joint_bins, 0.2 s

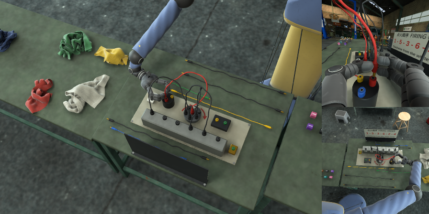R joints 50 59 -80 46 -39 89 106, 756 -601 1001, 26 96 -7, 97 -26 5, 6, tips 0 -16 158, 15 12 160, -15 14 160. Torso joints 930. Base. Camera 1499 -17 2623, -36 -31 -88, -50 86 -9

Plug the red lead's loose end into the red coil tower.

127 127 128 127 129 128 127 0 128 128 128 128 128 128 128 128 128 128 128 128 128
